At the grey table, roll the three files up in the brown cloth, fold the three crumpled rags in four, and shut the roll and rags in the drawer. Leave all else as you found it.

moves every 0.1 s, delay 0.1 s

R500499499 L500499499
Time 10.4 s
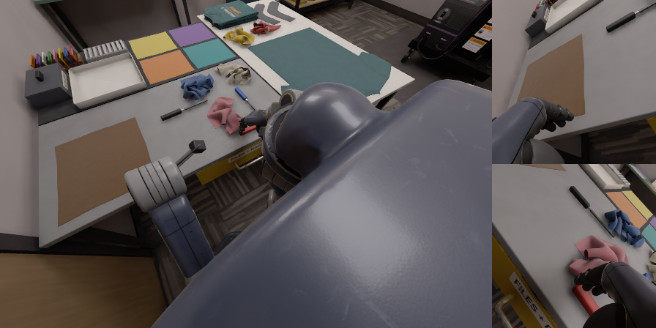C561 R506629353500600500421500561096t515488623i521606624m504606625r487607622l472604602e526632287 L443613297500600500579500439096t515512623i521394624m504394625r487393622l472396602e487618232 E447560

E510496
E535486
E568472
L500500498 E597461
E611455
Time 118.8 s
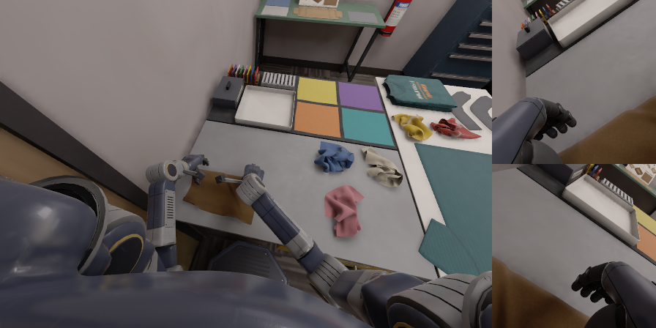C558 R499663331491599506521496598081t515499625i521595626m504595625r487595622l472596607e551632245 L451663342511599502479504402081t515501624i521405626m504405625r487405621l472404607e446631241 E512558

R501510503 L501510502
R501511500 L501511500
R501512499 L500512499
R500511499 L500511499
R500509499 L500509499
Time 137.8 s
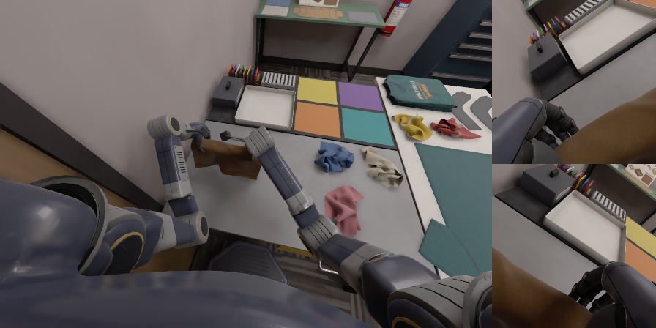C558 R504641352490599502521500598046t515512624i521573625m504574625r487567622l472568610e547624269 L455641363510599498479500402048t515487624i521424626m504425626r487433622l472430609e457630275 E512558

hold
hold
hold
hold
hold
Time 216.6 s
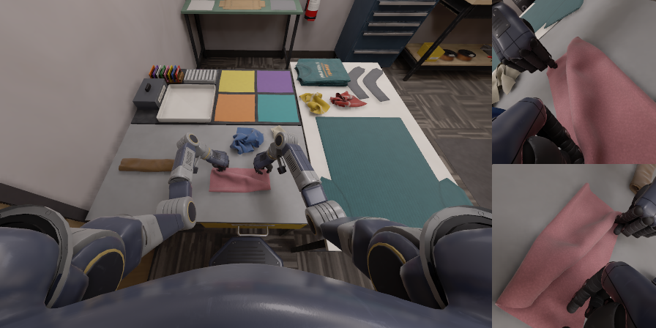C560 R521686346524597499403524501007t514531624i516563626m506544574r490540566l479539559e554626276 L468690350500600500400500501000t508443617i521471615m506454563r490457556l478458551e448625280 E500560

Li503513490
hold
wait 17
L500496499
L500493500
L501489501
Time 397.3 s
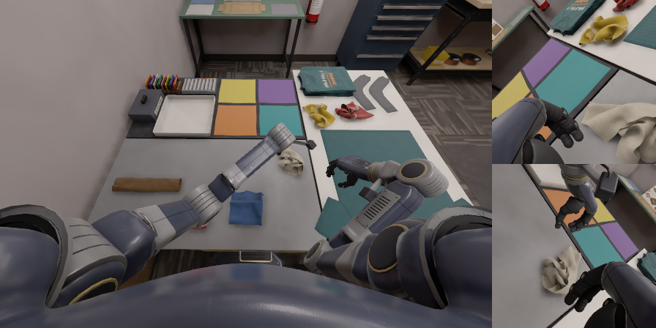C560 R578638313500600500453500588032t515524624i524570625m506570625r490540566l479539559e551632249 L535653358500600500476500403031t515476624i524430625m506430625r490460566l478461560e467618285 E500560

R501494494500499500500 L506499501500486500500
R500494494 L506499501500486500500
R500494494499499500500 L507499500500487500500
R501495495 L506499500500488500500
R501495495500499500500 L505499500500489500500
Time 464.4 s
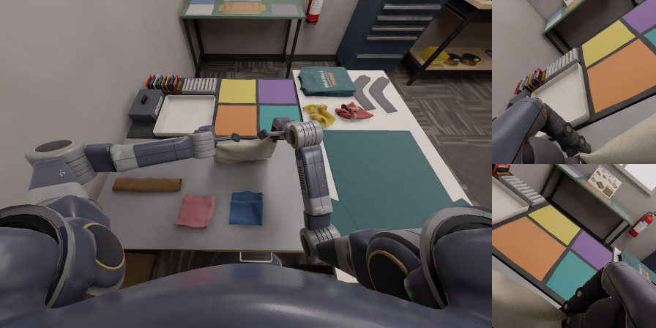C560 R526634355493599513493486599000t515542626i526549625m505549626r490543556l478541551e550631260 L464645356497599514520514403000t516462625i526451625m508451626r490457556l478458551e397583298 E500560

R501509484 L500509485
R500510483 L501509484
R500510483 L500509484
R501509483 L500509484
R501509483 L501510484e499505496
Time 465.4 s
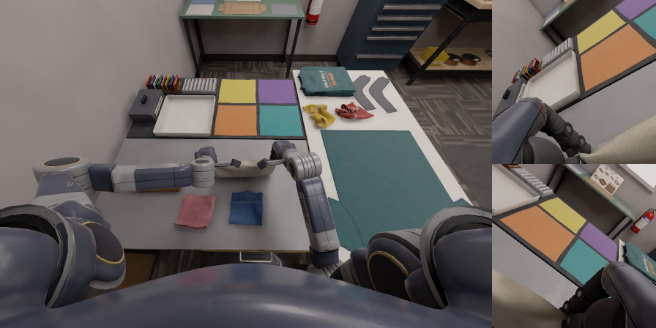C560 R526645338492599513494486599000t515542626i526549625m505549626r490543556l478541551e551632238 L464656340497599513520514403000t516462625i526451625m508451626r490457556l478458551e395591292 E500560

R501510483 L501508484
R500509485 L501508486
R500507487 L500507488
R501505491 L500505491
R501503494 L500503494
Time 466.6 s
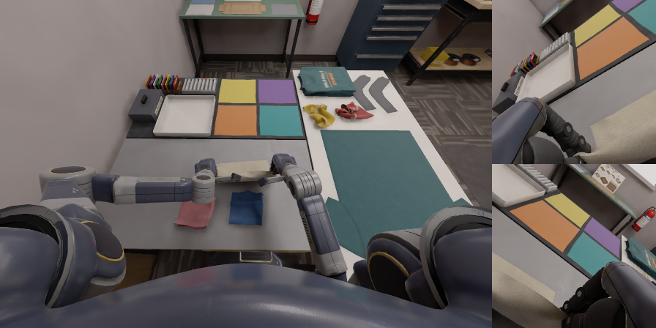C560 R526651328493599513493486599000t515542626i526549625m505549626r490543556l478541551e553630225 L463662331497599513520514403000t516462625i526451625m508451626r490457556l478458551e395594289 E500560

R499507498499500500500 L499504495
R498510498498501499500 L499506494500501500500
R498511500 L499507494500502500500
R499511502498500499500 L498507496500502500500
R499509506497500499500 L498505500
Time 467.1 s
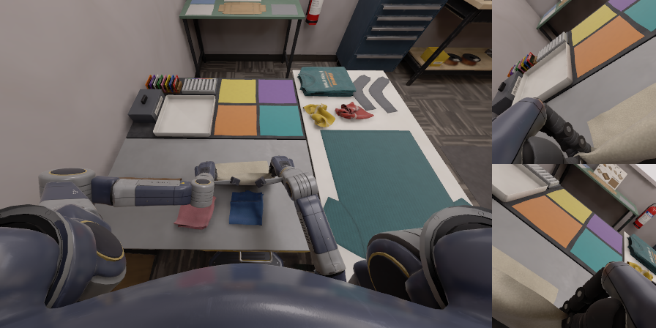C560 R525655328493599511494488599000t515542626i526549625m505549626r490543556l478541551e553629225 L463665329497599513517514402000t516462625i526451625m508451626r490457556l478458551e394595288 E500560

R498506510497500499500 L499503503499501499500
R498504513497500499500 L499501506498501499500e499494504
R499504514498500499500 L499500508498501500500e500493506
R499504514498500499500 L499501509499501500500
R499504514497500499500 L500502509499501500500
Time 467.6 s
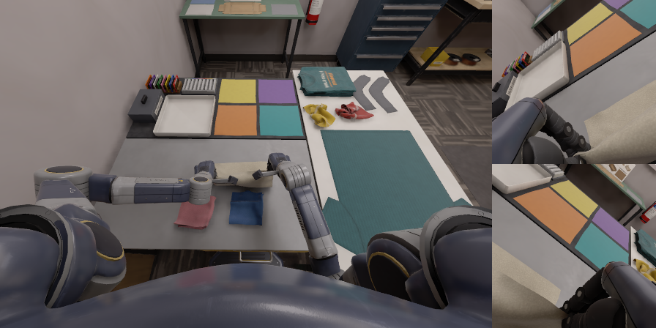C560 R524659334495600506494494600000t515542626i526549625m505549626r490543556l478541551e552631233 L462667331498599511515511402000t516462625i526451625m508451626r490457556l478458551e394593289 E500560

R499505513497500498500 L500502509499501500500
R499506513498500498500 L499503509499501500500
R498506513498500499500 L499504509499501499500
R498506513498500499500 L499505508
R499506513498500499500 L499505508499501500500
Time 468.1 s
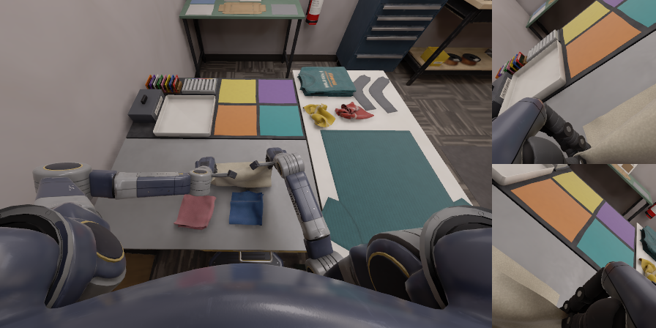C560 R524662342498600500494500600000t515542626i526549625m505549626r490543556l478541551e551633244 L461669337499600509514509401000t516462625i526451625m508451626r490457556l478458551e394592290 E500560

R499507513498500499500 L499505509
R499507513498500499500 L499505509499501500500
R499507512498500499500 L500505508e503497506
R500509511497500499500 L499506507500501500500
R500510510 L500508506499501500500
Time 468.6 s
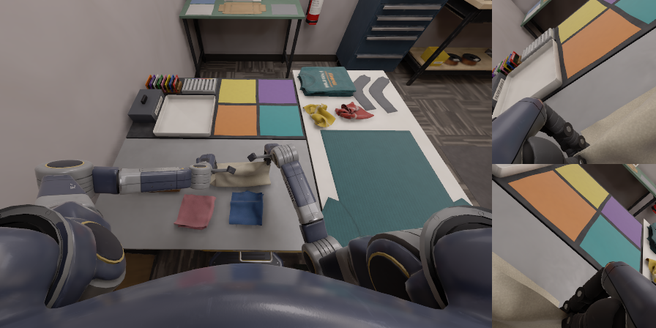C560 R523667349500600495494505600000t515542626i526549625m505549626r490543556l478541551e550632253 L461672342499600507512507401000t516462625i526451625m508451626r490457556l478458551e395591292 E500560

R499511509498500500500 L499509506499501500500
R499511509497500500500 L500509506499501499500
R500511509497500500500 L500509506499501500500
R500512509498500500500 L499509507499501500500
R500512508498500500500 L499509506499501500500
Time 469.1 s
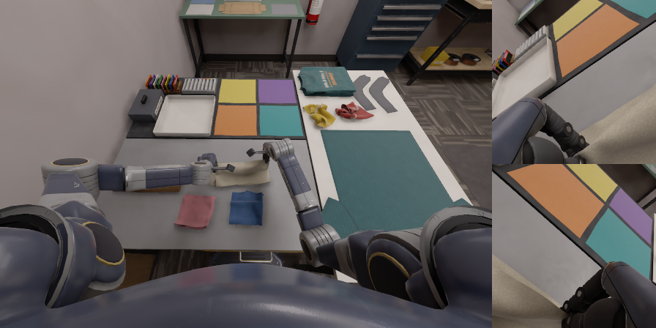C560 R523673355501599489494511599000t515542626i526549625m505549626r490543556l478541551e549631261 L461677346499600505510505401000t516462625i526451625m508451626r490457556l478458551e397592293 E500560

R499512507497500500500 L500509506499501500500
R499512507497500500500 L500509505499501500500
R500513506497500500500 L500510504499501500500e505500505
R500514505496500499500 L500510504499501500500
R500514504496500499500 L500509504499501500500
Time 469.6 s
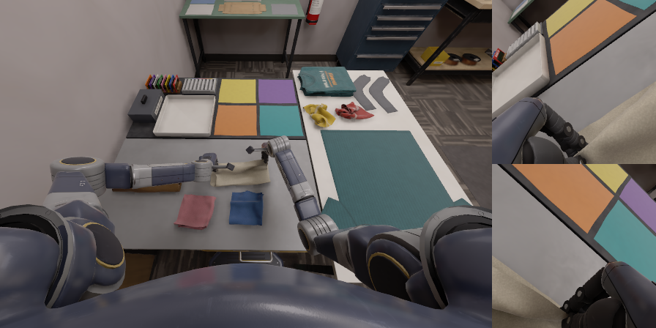C560 R522681359501599484494516598000t515542626i526549625m505549626r490543556l478541551e549629267 L460683349500600502508502400000t516462625i526451625m508451626r490457556l478458551e399593295 E500560

R500512504496500500500 L500508502499501499500
R500510503497501500500 L500507502
R500507502498500500500 L500505501499500500500
R501504501499500500500 L500502500
R501501500 L500500500
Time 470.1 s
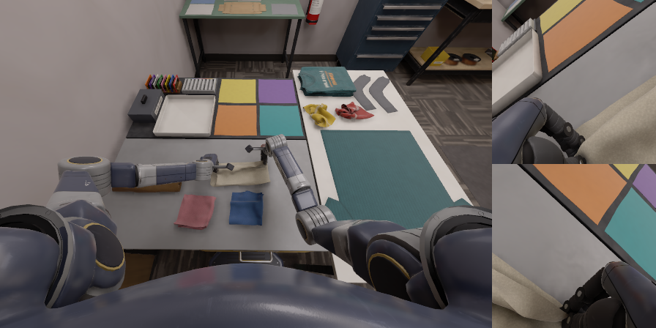C560 R522687361502597477494524597000t515542626i526549625m505549626r490543556l478541551e547627273 L460688351500600500506500400000t516462625i526451625m508451626r490457556l478458551e401594295 E500560

hold
hold
hold
R501498499 L500499499
R501496498501500500500 L500497498
R501493496502500500500 L500494497501499500500
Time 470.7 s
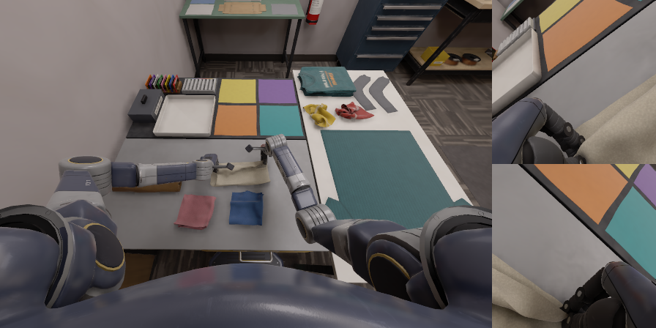C560 R522687361501597476494524597000t515542626i526549625m505549626r490543556l478541551e547627273 L460688351500600500506500400000t516462625i526451625m508451626r490457556l478458551e401594295 E500560

R501490495503500500500 L501492496
R500487495504500500500 L501490495501499500500
R500486494504500501500 L500489496502498501500
R501486493504500501500 L501490495e498496501
R502486493504500500500 L501490494501498500500e498496501
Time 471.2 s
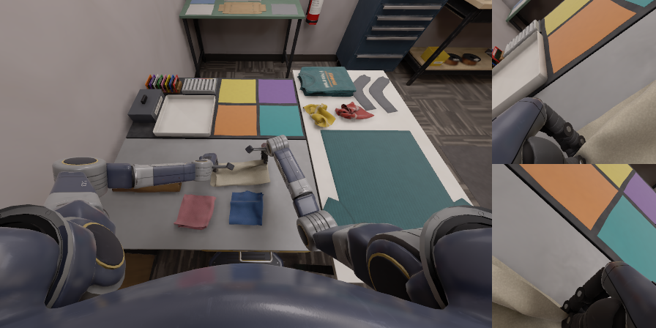C560 R522682360501598482494518598000t515542626i526549625m505549626r490543556l478541551e548629268 L460683350500600502508502400000t516462625i526451625m508451626r490457556l478458551e400594294 E500560

R501486493503500500500 L501490494501498500500
R501487491502499500500 L501490493501498500500
R501487490502499500500 L501490492501498500500
R501488490502500500500 L501490491501497500500
R501488490503500500500 L501491490501497501500
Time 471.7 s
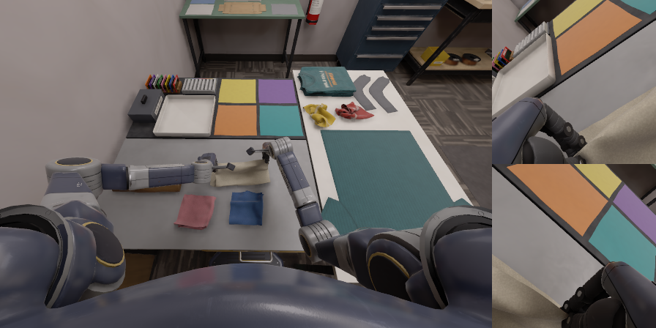C560 R523674356501599488493512599000t515542626i526549625m505549626r490543556l478541551e549631262 L460678346500600504512504401000t516462625i526451625m508451626r490457556l478458551e398592293 E500560

R501488489502500500500 L501491491501497501500
R501488489502500500500 L501491491501497500500
R501488490502500500500 L502491491501497500500
R501489489502500500500 L502491490501497500500e499499500
R501489489502500500500 L501491490501497500500
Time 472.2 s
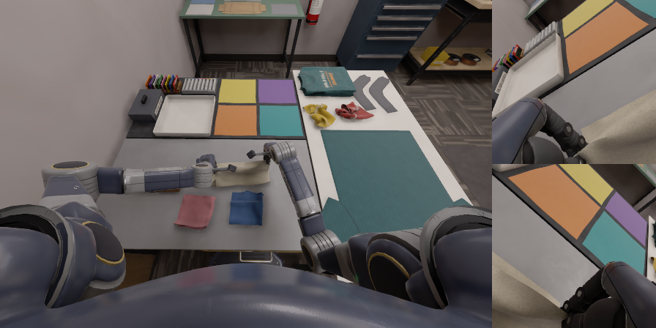C560 R523668351501600493494507600000t515542626i526549625m505549626r490543556l478541551e550632256 L461673342499600506518506402000t516462625i526451625m508451626r490457556l478458551e396593291 E500560

R501490488502500500500 L501493490500497501500
R501491487503500500500 L501495489500497501500
R502493486 L502495488501496500500
R502493486502500501500 L501496488501496500500
R502493485503500501500 L502496488501496500500
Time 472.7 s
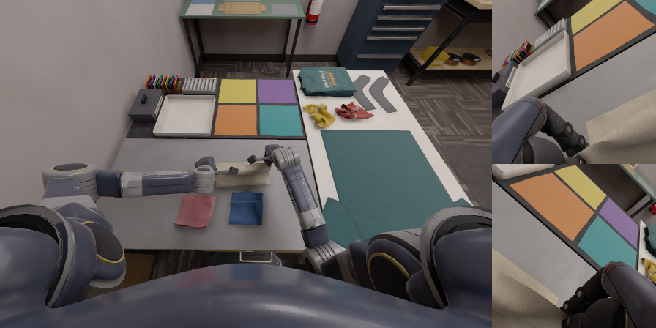C560 R523663344501600497494503600000t515542626i526549625m505549626r490543556l478541551e551632249 L461670337498600508524508403000t516462625i526451625m508451626r490457556l478458551e396594290 E500560

R502494485503500500500 L502497488501496501500
R501494485502500500500 L501497488501496501500
R501494485502500500500 L501496488501496500500
R502495485502500500500 L502497488501497500500e503503500
R502497485503500500500 L502499488501497501500
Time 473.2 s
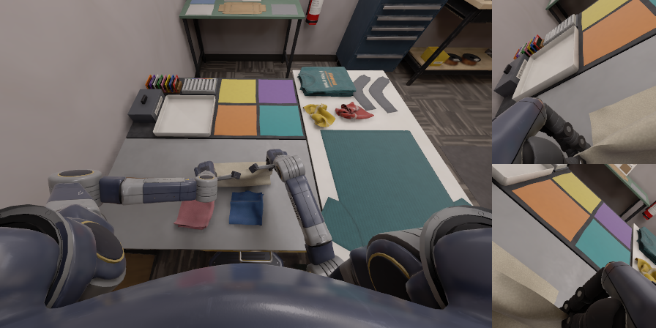C560 R524659337500600502494498600000t515542626i526549625m505549626r490543556l478541551e552632239 L461668330497600509531510406000t516462625i526451625m508451626r490457556l478458551e397598288 E500560

R502499485503500500500 L501502487501497501500
R502501485502500500500 L502503487501497500500
R502502485503500500500 L502503487501497501500
R501503484503500500500 L501504487501497501500
R501504485502500500500 L501505488501497501500
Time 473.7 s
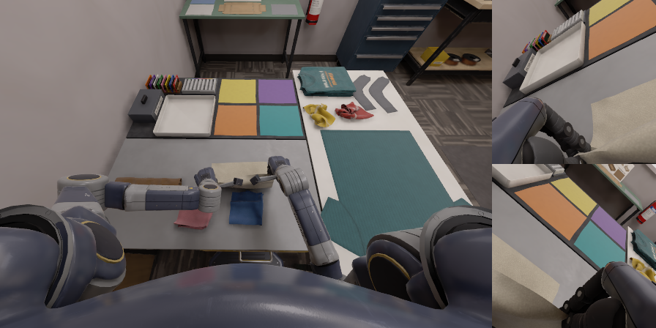C560 R525659329500600507494493600000t515542626i526549625m505549626r490543556l478541551e553630228 L462669324495599511536512408000t516462625i526451625m508451626r490457556l478458551e399601287 E500560

R502505486502500500500 L501506489501498500500
R502506488 L502506491501499500500
R501506491 L501506493
R501505494 L501505495
R501504496 L500504497
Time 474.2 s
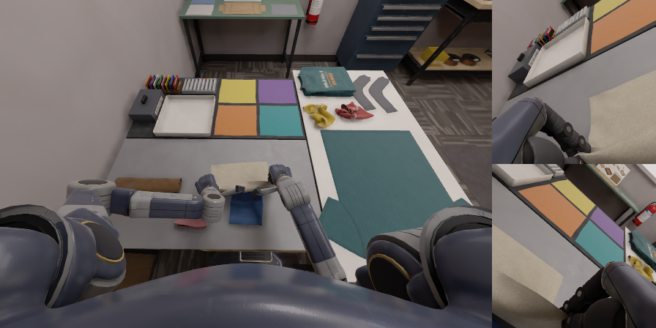C560 R525662323500599510494490599000t515542626i526549625m505549626r490543556l478541551e555627219 L463672319495599513539514409000t516462625i526451625m508451626r490457556l478458551e401605285 E500560

hold
R500500499
hold
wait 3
R500499501 L500499500
R500499503 L500499502
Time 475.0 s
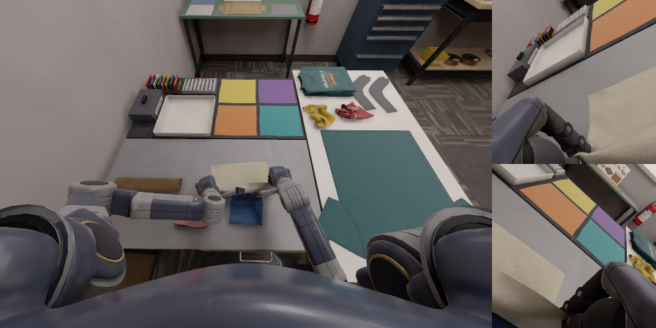C560 R525663322500599510494490599000t515542626i526549625m505549626r490543556l478541551e555627218 L463673318494599513539514409000t516462625i526451625m508451626r490457556l478458551e401605285 E500560

R500500505 L500499504
R500500508499500500500 L499499506
R499499510498500500500 L499498508
R499499512498500500500 L499498509499499500500e499496504
R499500513498500500500 L499498509
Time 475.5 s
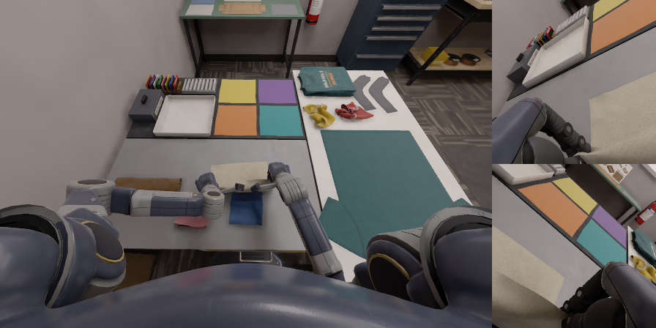C560 R525663326500600508494492599000t515542626i526549625m505549626r490543556l478541551e554629223 L462673322494599512539513409000t516462625i526451625m508451626r490457556l478458551e401604285 E500560

R499500512 L499498509500500499500
R499500512498500500500 L499499509500500499500
R499501512498500500500 L498499509
R499502512498500500500 L499500509499500500500
R499502512498500500500 L499501509
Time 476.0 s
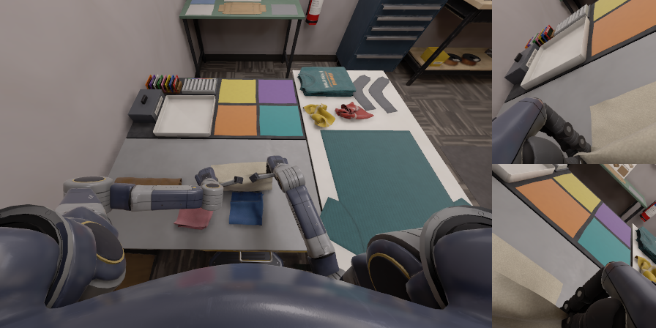C560 R524664334500600504494496600000t515542626i526549625m505549626r490543556l478541551e553631233 L461673328495599511540512409000t516462625i526451625m508451626r490457556l478458551e400603287 E500560

R499503512497500500500 L498501510499500499500
R498503512497500500500 L499501509
R498502512497500500500 L498500509
R498502512497500500500 L499500509499500500500
R499503512497500500500 L499501509e501497505
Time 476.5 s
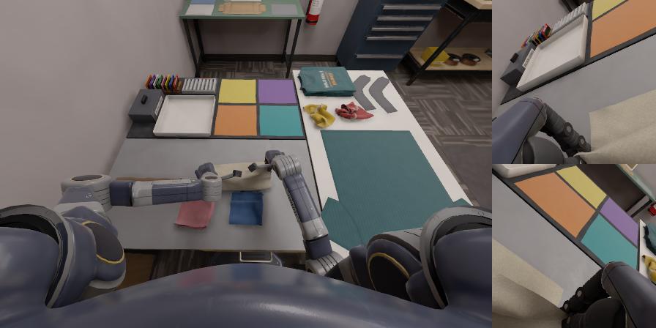C560 R523666341500600498494502600000t515542626i526549625m505549626r490543556l478541551e551632243 L460673333496600509540510409000t516462625i526451625m508451626r490457556l478458551e400602287 E500560

R499504511497500499500 L498502509e501496505
R499505511497500499500 L499502509499500499500
R498506511497500500500 L499503508
R499507510497500500500 L499503508
R499506510497500500500 L499503508499500500500
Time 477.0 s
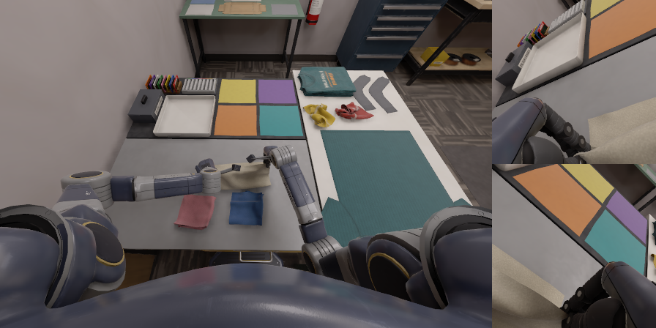C560 R522669347500600492494508599000t515542626i526549625m505549626r490543556l478541551e550632252 L460675338497600507540508409000t516462625i526451625m508451626r490457556l478458551e401601289 E500560

R499507510496500500500 L499504508
R499507510496500500500 L499504508499500499500
R499506509497500500500 L499503507
R499505507498500500500 L499502506
R500503505498500500500 L500501503500500500500
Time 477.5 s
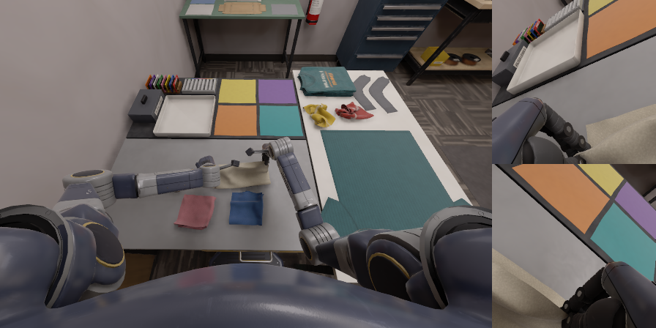C560 R522673353501599484494516599000t515542626i526549625m505549626r490543556l478541551e549631261 L459677343498600505540506409000t516462625i526451625m508451626r490457556l478458551e401601290 E500560

R500501503 L500501501
R500500501
hold
hold
hold
R501501502499500500500 L500499502
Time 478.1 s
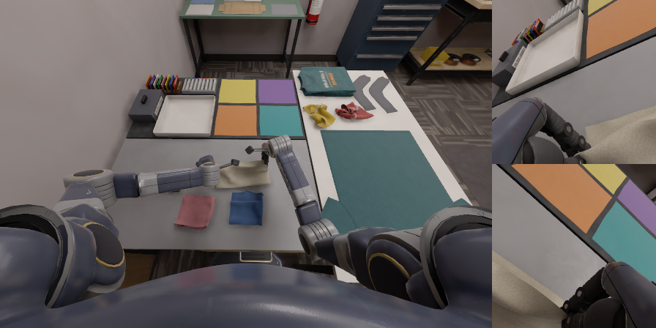C560 R522674354501599483494517598000t515542626i526549625m505549626r490543556l478541551e549630264 L459678344498600505540506409000t516462625i526451625m508451626r490457556l478458551e402601290 E500560

R500502506498500499500 L499499504
R500503507498500499500 L499499505
R500503507498500500500 L499498505
R500503506498500500500 L499498504
R500502507498500500500 L499499504e500496505
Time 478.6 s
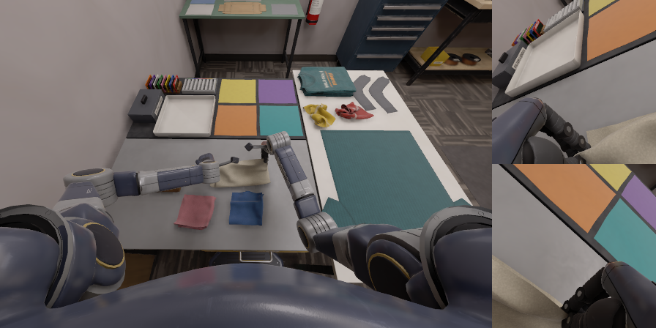C560 R521676357501598479494521598000t515542626i526549625m505549626r490543556l478541551e548629268 L458678346498600505540506409000t516462625i526451625m508451626r490457556l478458551e402601290 E500560

R499502506498500500500 L499499505
R499502506498500500500 L499498505
R500501503
hold
hold
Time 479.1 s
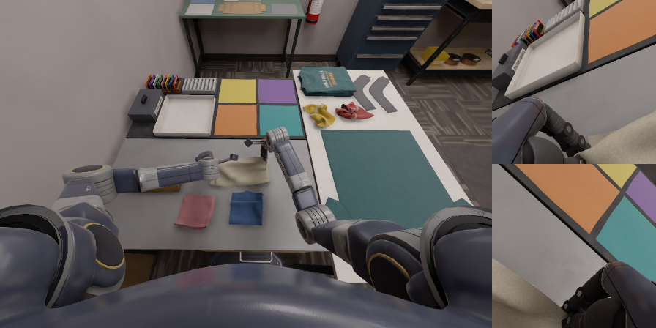C560 R521677360502597476494524597000t515542626i526549625m505549626r490543556l478541551e547627273 L458677349498600505540506409000t516462625i526451625m508451626r490457556l478458551e402599292 E500560

hold
L500500499499500500500
Lt501475490m497511494
L500499500t500485494i497503499m498503497r500501502l500501501
Lt499505499i499489501m500486500r500501504l501502505
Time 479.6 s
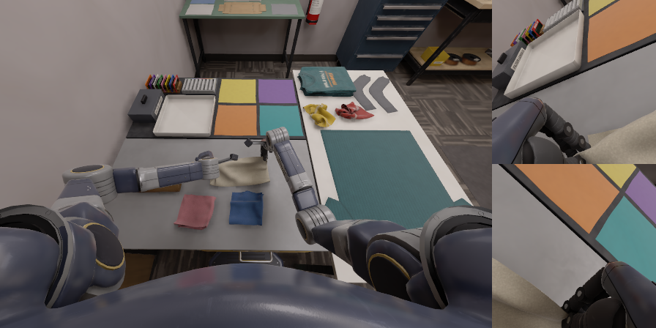C560 R521677360502597476494524597000t515542626i526549625m505549626r490543556l478541551e547627273 L458677349498600504540505408000t516462625i526451625m506451626r490457556l478458551e402599292 E500560

L499499500t499518499i498476500m500474501r500503507l500501506
L499499500t499522500i499478500m500478500r500502507l501502507
L499498500t500515500i499484499m499487499
L500498500i499494499m500496499
L499497501500502500500t500501500r500500501l500500501
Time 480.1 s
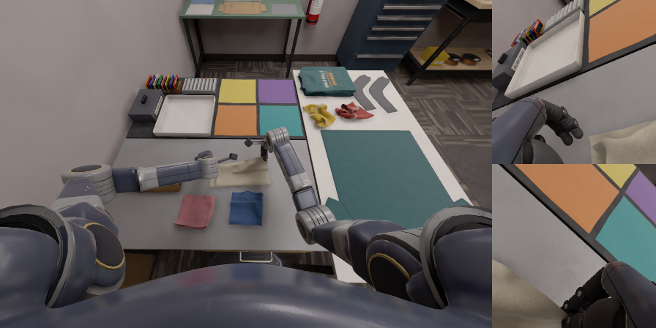C560 R521677360502597476494524597000t515542626i526549625m505549626r490543556l478541551e547627273 L457677349498600504540505409041t515481624i524426626m506425625r490460565l479461559e402599292 E500560

L498495502500504500500
L497493502499507500500
L497492502498508499500
L496491503498509499500
L497491504498509499500
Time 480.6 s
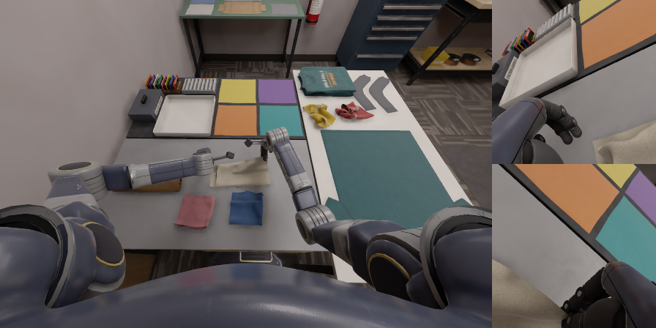C560 R521677360502597476494524597000t515542626i526549625m505549626r490543556l478541551e547627273 L456674351499600502530503405042t515482624i524425625m506425625r490460566l479461560e398595292 E500560

L496491504498509499500
L497491503499508500500e492484503
L498495501499505500500
hold
L500499499
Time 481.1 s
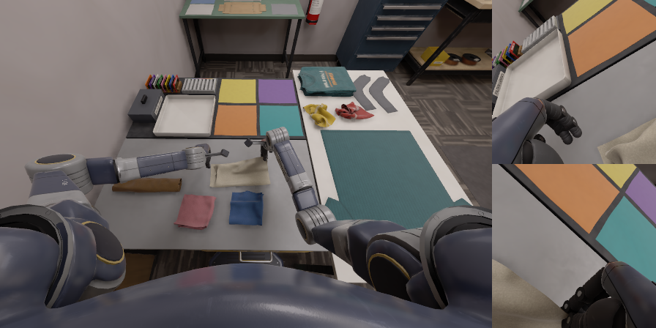C560 R521677360502597476494524597000t515542626i526549625m505549626r490543556l478541551e547627273 L454670353500600499517499401042t515482624i524425625m506425625r490460566l479461560e394588293 E500560

hold
hold
hold
L501499500500502500500
L501499501500504500500
L500500502500507500500
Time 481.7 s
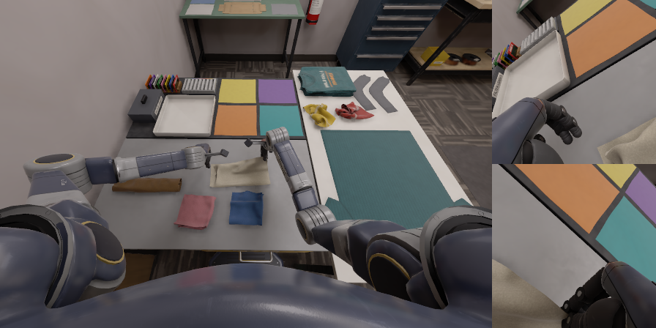C560 R521676360502597476494524597000t515542626i526549625m505549626r490543556l478541551e547627273 L454670353500600499515499401042t515482624i524425625m506425625r490460566l479461560e394587293 E500560

L500500502500510500500
L499499504501513500500
L499498505501514500500
L499499505500515500500e497483506
L500499505500515500500e498479508
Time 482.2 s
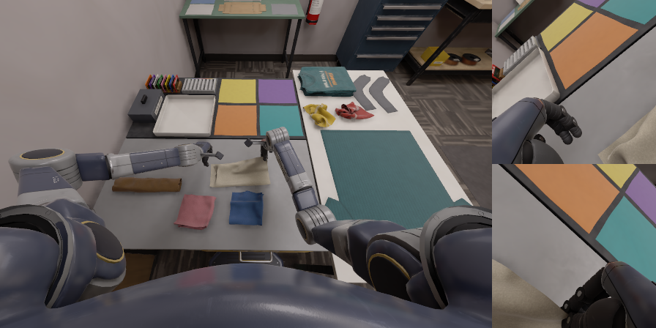C560 R521676360502597476494524597000t515542626i526549625m505549626r490543556l478541551e547627273 L454670355500600500492500400042t515482624i524425625m506425625r490460566l479461560e392583293 E500560

L500499505500515500500
L500499504500515500500
L500499504500515500500
L500499504500515499500
L500499505500515499500
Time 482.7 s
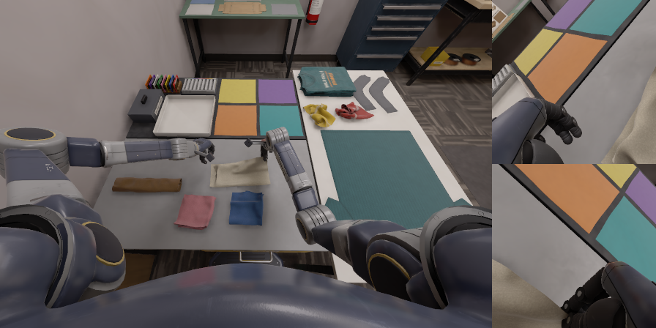C560 R521677360502597476494524597000t515542626i526549625m505549626r490543556l478541551e547627273 L453670358500600500463500407042t515482624i524425625m506425625r490460566l479461560e392572298 E500560

L500499505500515500500
L500499505500515500500
L500498505501515500500
L500497505501512500500e519484515
Re503499504 L500499503500509500500e512494508
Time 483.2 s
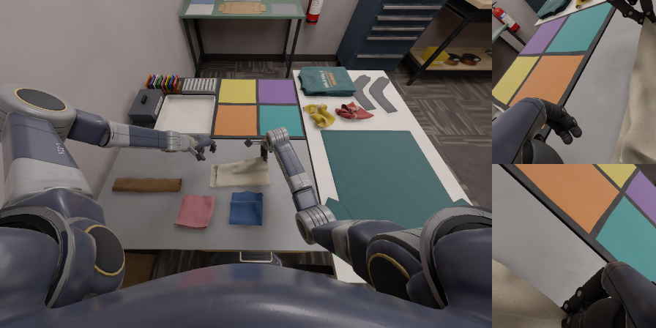C560 R521677360502597476494524597000t515542626i526549625m505549626r490543556l478541551e547627273 L453670362500600501438501421042t515482624i524425625m506425625r490460566l479461560e401558307 E500560

R500500499 L500500500499508500500
L500500501499509500500e504502503
L500498504500512500500
L499499504500514500500
Re500500502 L499499505500515500500e503508502
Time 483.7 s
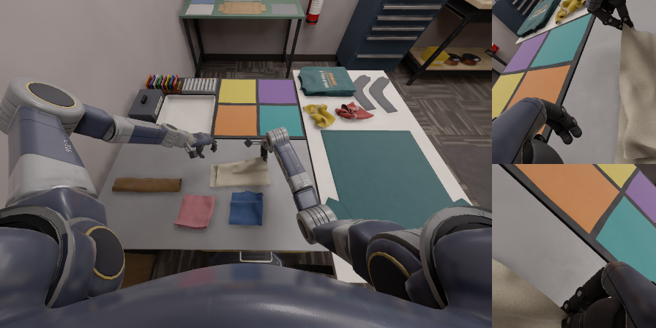C560 R521677360502597476494524597000t515542626i526549625m505549626r490543556l478541551e548627273 L453670364500600500424500435042t515482624i524425625m506425625r490460566l479461560e405557310 E500560

L500499505500515500500e501512500
L499500504500515500500e502514501
L500499505501515500500e503514501
L500499505501515500500e503517501
L500498505500515500500e506516502
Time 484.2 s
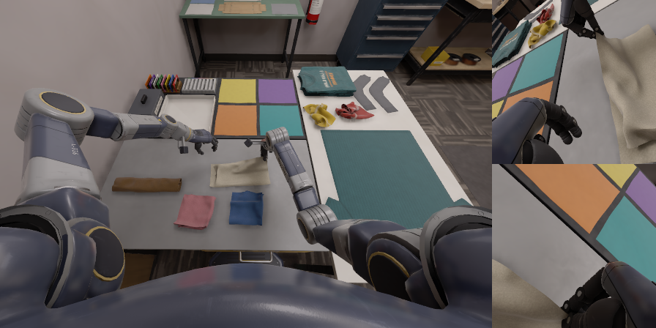C560 R521677360502597476494524597000t515542626i526549625m505549626r490543556l478541551e548627273 L452670367500600500408500460042t515482624i524425625m506425625r490460566l479461560e406562310 E500560

L500499504500515500500e508518503
L500499505500515500500e510518502
L500499505500515500500e513518503
L500499505500515500500e517520505
L500499505500515500500e520520504
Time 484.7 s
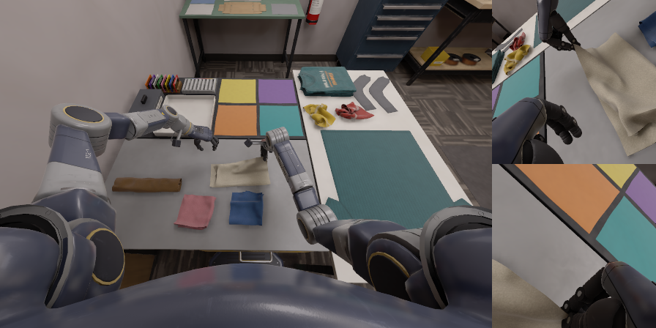C560 R521677360502597476494524597000t515542626i526549625m505549626r490543556l478541551e548627273 L452670370500600500401500488042t515482624i524425625m506425625r490460566l479461560e410571311 E500560

L500499504500515500500e525520506
L500500504500515500500
R501499499 L500499504500515501500
L501498501501511501500
L501497499501505500500
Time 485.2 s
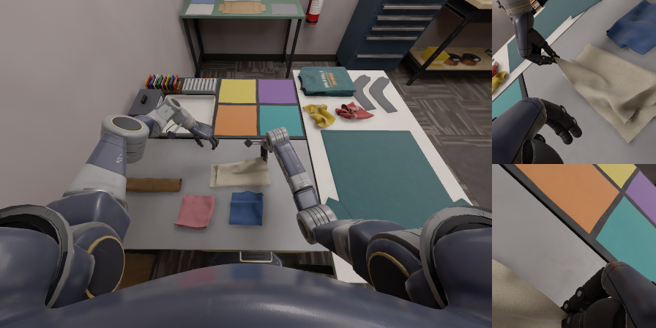C560 R521677360502597476494524597000t515542626i526549625m505549626r490543556l478541551e548627273 L451670374500600500401500517042t515482624i524425625m506425625r490460566l479461560e425582314 E500560

hold
hold
L500499497
hold
hold
R500500500 L501497496
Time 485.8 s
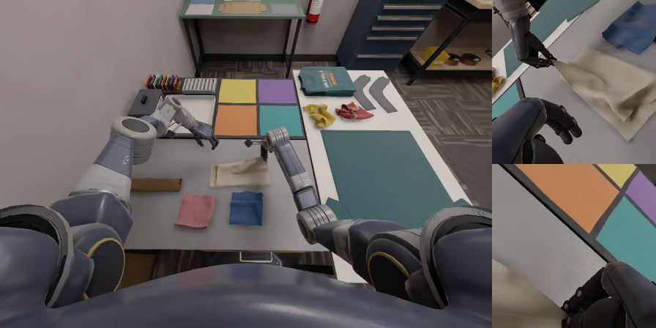C560 R521677360502597476494524597000t515542626i526549625m505549626r490543556l478541551e548627273 L451670374500600501402500519042t515482624i524425625m506425625r490460566l479461560e429584315 E500560

R500501500 L500496495500499500500
R500503500499500500500 L499494495500497500500
R501504500 L500493493500497500500
R501504500 L499491491500497500500
R501505500 L499490490500496500500
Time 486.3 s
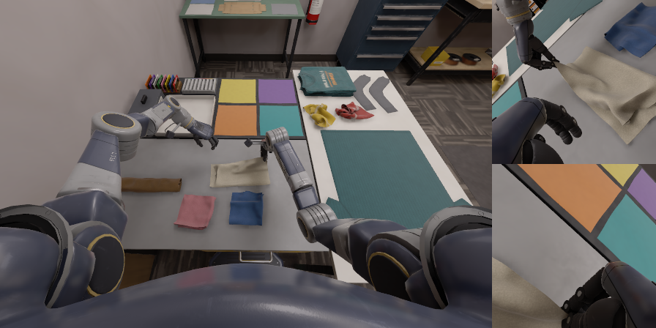C560 R521678360502597475494525597000t515542626i526549625m505549626r490543556l478541551e548627274 L451668372500600500401500516042t515482624i524425625m506425625r490460566l479461560e421579314 E500560

R501506501500500500500 L500489491500495500500
R501506501 L500490491500495500500
R501506501499500500500 L499490491500496500500
R500506500 L499490491500496500500
R500506500 L499490491500496500500
